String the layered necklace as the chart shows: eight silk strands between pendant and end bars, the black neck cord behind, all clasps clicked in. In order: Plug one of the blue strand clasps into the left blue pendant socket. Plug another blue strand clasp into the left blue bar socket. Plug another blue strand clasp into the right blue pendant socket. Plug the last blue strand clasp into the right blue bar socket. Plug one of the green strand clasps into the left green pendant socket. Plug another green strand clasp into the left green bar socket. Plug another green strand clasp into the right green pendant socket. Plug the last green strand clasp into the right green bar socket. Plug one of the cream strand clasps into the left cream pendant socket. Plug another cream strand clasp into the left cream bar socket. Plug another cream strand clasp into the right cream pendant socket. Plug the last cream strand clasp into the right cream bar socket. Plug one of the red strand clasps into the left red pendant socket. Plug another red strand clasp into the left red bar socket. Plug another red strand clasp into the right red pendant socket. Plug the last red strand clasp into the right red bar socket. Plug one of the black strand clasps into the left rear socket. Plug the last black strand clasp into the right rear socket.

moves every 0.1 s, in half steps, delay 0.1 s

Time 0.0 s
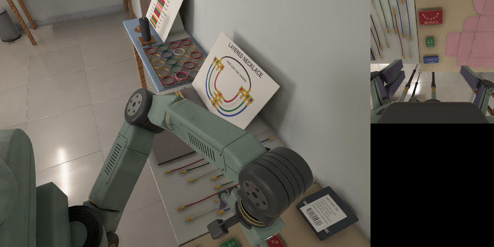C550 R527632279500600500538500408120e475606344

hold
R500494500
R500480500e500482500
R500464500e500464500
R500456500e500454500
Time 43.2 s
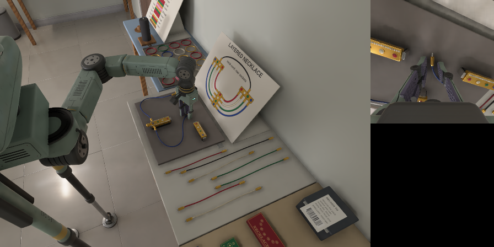C550 R499692422500600500567500426020e410639434

R500502500500500500480
hold
hold
hold
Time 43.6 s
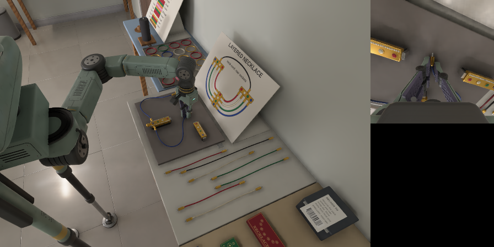C550 R499692422500600500567500426008e410639434

hold
hold
hold
hold
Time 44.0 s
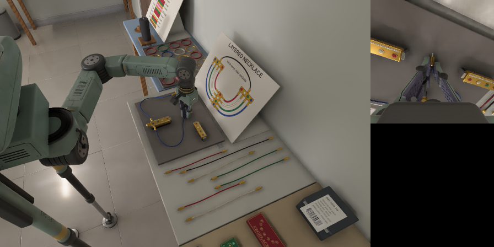C550 R499692422500600500567500426007e410639434

hold
R499480493500502500500
R495460480500504500500
R489444453500512500500
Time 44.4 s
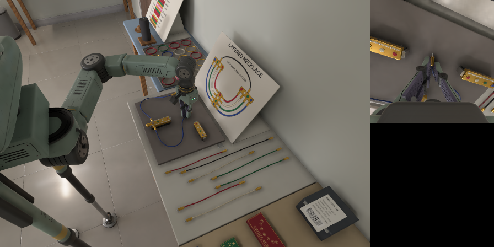C550 R499688420500600500566500425007e409637434

R484444422500522500500
R483462392500528500500
R485486374499530501500
R498510378499528501500
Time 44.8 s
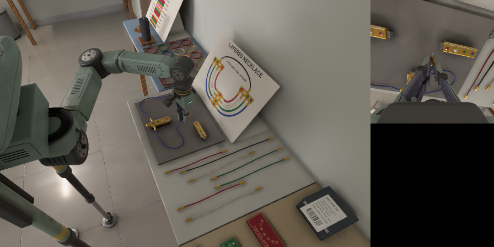C550 R495680400501600501552500415007e412632433

R511522393499526501500
R529532429499520501500
R541534464499512501500
R540526490
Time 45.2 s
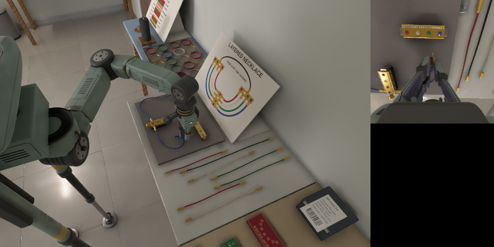C550 R500686384500600500539501408007e424634431

R532514505499502499500
R518506508
hold
hold
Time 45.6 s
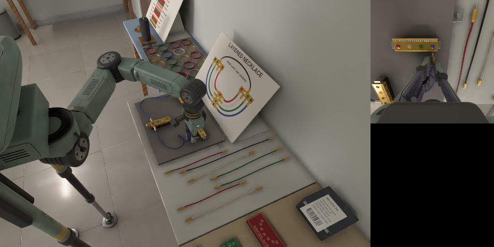C550 R504688384500600500538500408007e427635431

hold
R503500500
R504500502
R507500502
R508498503
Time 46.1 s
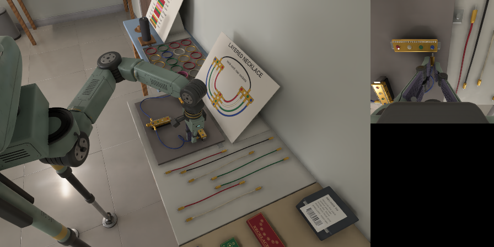C550 R505688384500600500538500408007e428635431

R510500505
R513500505
R513500505501500499500
R515500505
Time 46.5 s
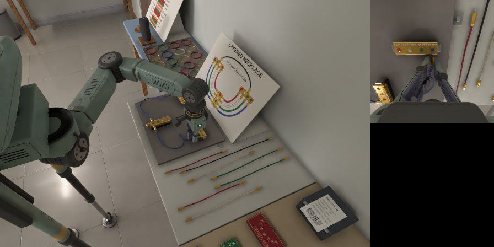C550 R506688385499600500538500408007e429635430

R514500506
hold
hold
R504500502
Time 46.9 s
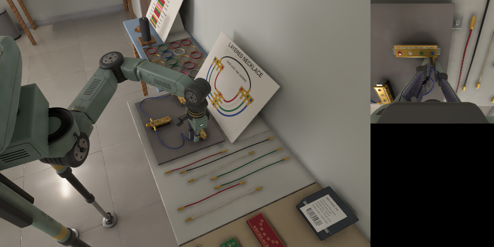C550 R507688385499600500538500408007e430635430

R500500500500500497510
R500500500500500497506
hold
hold
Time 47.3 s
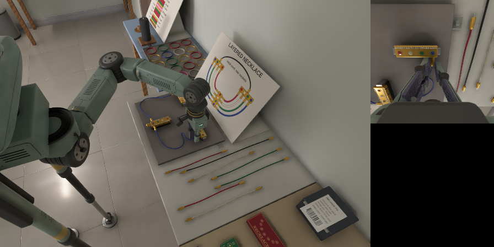C550 R507688386500600500538500408013e429635430

R500498500
R501482499
R504466493
R513460473
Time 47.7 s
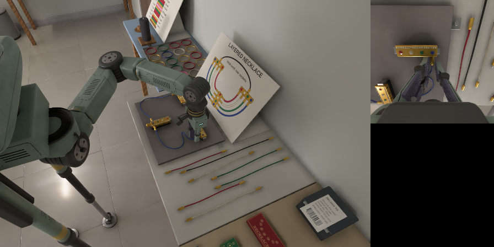C550 R508684385501600500538500408013e430633430

R524466450
R540474423501502501500
R552482404
R558496390500504500500
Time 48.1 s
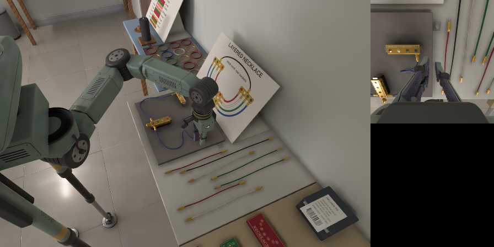C550 R515679371500600501537501407013e444628424

R558510390
R551528402
R542538419
R530536441499502499500
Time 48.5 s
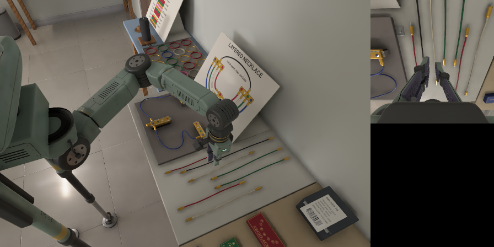C550 R526683350500600501536501407013e462629413

R518528464
R510514485
R504506496
R500500500
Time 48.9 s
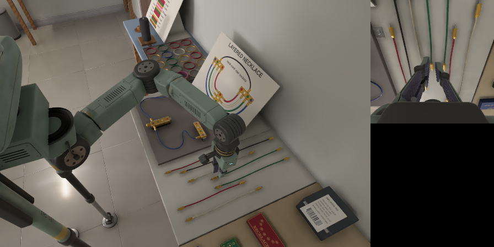C550 R528687345500600500536500407013e466630410

hold
R499502501
R494514500500494500500
R492528500500488500500
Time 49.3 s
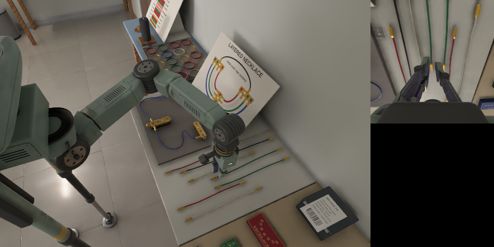C550 R528688345500600500537500407013e465631410

R492534500500490500500
R493532501500494500500
R497524500
R500516500
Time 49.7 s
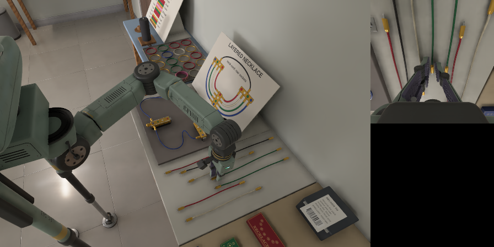C550 R526694345500600500542500409013e465634411

R500508500
hold
hold
R500500500500500500487
hold
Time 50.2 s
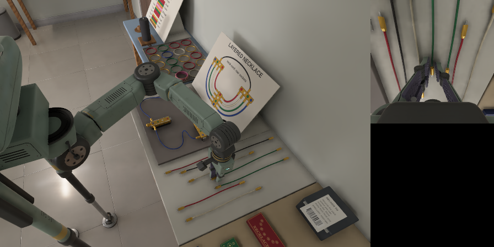C550 R526695345500600500542500409013e465634411

hold
hold
hold
hold
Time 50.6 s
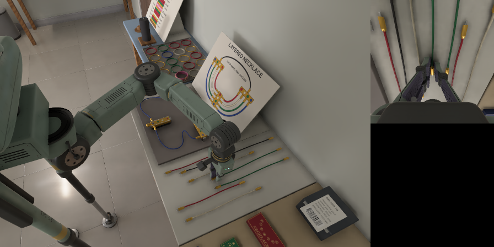C550 R526695345500600500542500409008e465634411

hold
hold
hold
hold
R499480501
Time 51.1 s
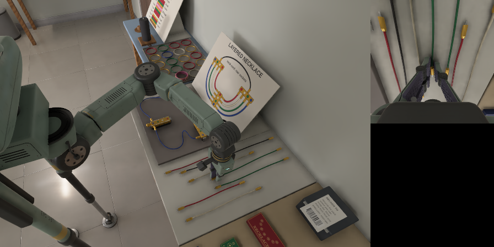C550 R526695345500600500542500409007e465634411

R497454500
R487422495496500496500
R480398491493500493500
R472378491490500490500e470460515
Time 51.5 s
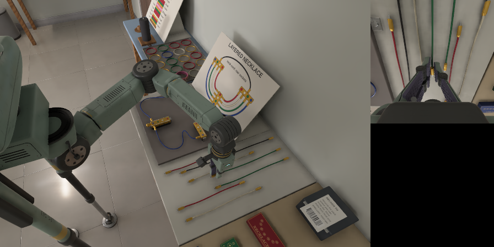C550 R525684345502600498542497409007e462628413

R471370489489500491500
R469366488488500490500
R469370488489500491500
R476374492487500493500
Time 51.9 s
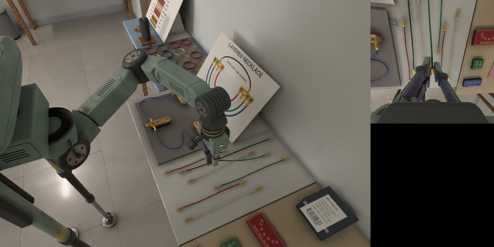C550 R519657342510599491541487410007e455619415

R492382497487500493500
R527400511492498491500
R560420526497498491500
R585434543502496490500
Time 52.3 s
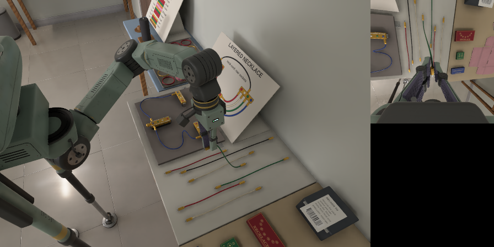C550 R520634343516597484541479411007e455611412

R588444555503492489500
R563448561502486490500
R532448566499482490500
R501446571497478491500
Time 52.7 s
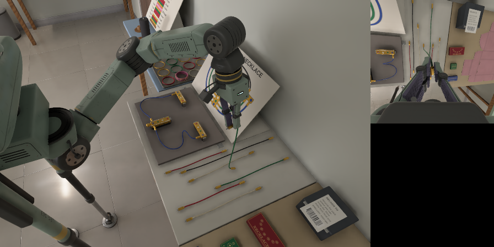C550 R535622354523596486545477414007e456607409

R478444579495474494500
R464446590493470496500
R456456602493466498500
R450474616494462500500
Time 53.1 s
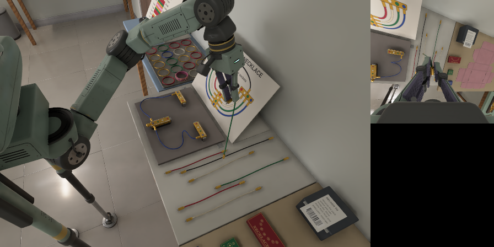C550 R530611372530595487560471425007e444604415

R448490623496460501500
R448498623496458501500
R449502620497458503500
R452510603499462501500
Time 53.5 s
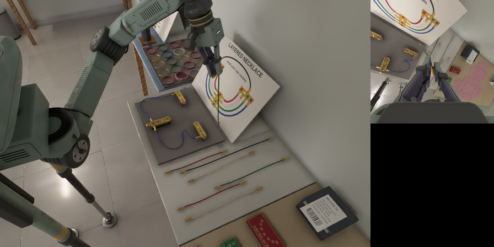C550 R519609397533594492579469447007e428605422

R454522588500464503500
R451546571498462507500
R443566554497460508500
R424570533495458510500
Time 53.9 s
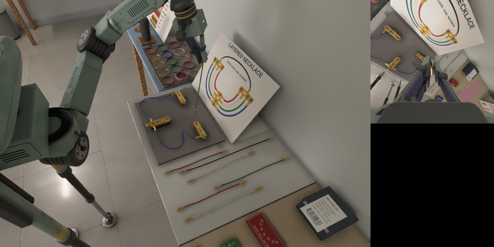C550 R509615414531595500591471471007e415610427

R405556513495462510500e398506506
R391538493495466510500e389482490
R383530481494468511500e392486484
R392524481491470511500e408502485
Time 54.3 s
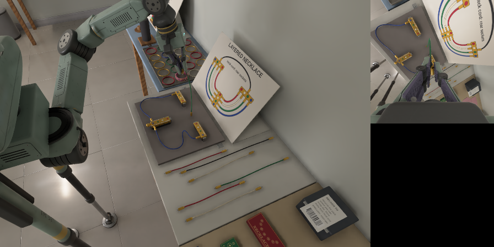C550 R489626416525597505597475497007e393610426

R397524493491472511500e417510485
R422522525490474510500
R449520559491476508500e452498485
R473528588491474508500e469484482
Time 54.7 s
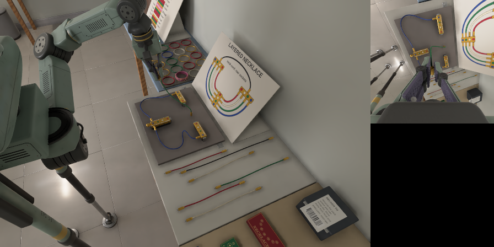C550 R470631418518598503597482518007e379612424

R483538599493474510500e487492493
R487562603495480513500e508514509
R490584597498486518500
R482602574498490524500
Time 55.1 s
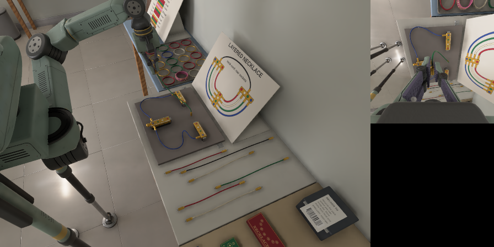C550 R467641438509600500594492534007e379613424

R473608542495494527500e512526513
R459610497492498532500e504500502
R454606458488500536500e508494500
R468596437485500536500e525506509
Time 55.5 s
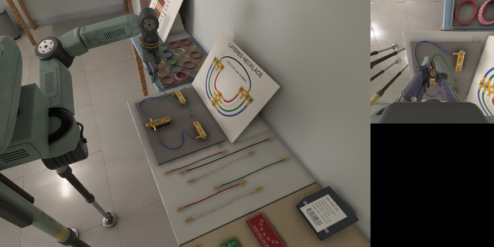C550 R460664444488599495592513538007e381615426

R489586433485500534500
R512574437486500532500e569504517
R523566437488500528500e579494514
R525546448494500517500e561496509
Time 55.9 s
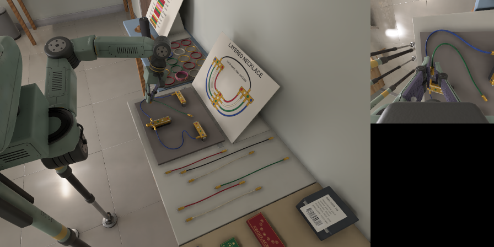C550 R459681430464592486585539535007e394616429

R522532454497500506500
R518520461
R514512468
R508504482
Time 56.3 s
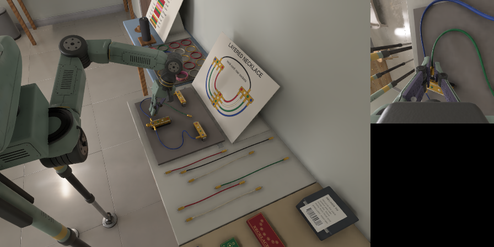C550 R463688421459590484583544534007e399618430

hold
R500500500
hold
hold
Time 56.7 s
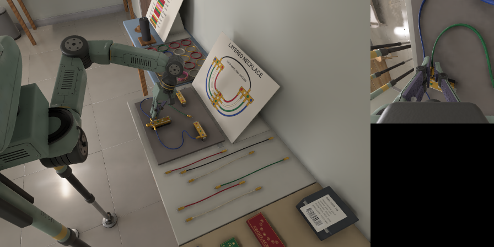C550 R463688419460590483583544534007e399618430

hold
hold
hold
hold
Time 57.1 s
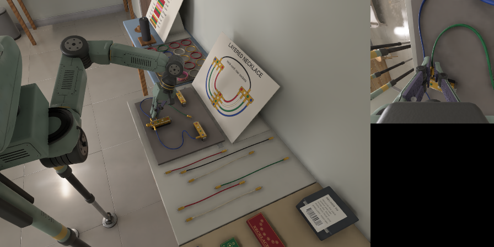C550 R463688419460590483583544534007e399618430

hold
hold
hold
hold
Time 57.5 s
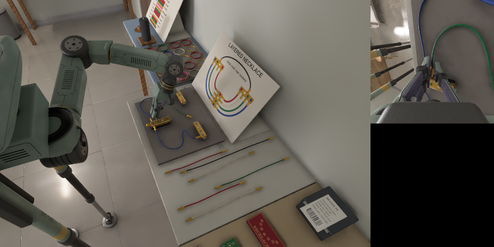C550 R463688419460590484583544534007e399618430

hold
R501500499
R502500496
R503500494
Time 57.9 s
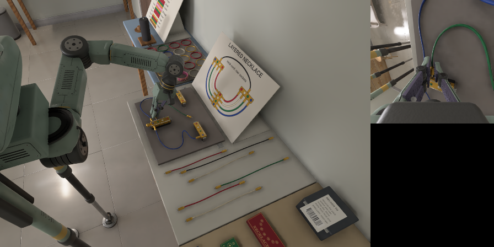C550 R464688419460590484583544534007e399618430

R503500492
R505500490
R506500489
R506500486
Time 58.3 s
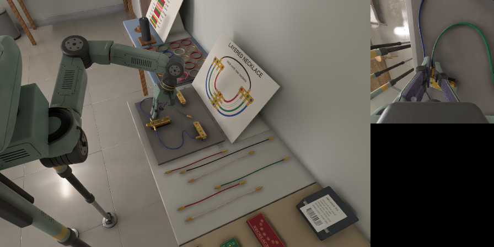C550 R464688418459590484583544535007e400618430

R508500485
R506500486
hold
hold
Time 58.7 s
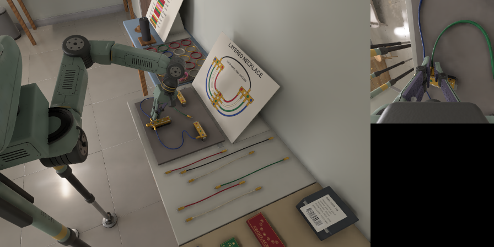C550 R465688417459590484583544535007e401617430

hold
R503500497
R500500500499500499510
R500500500499500499506
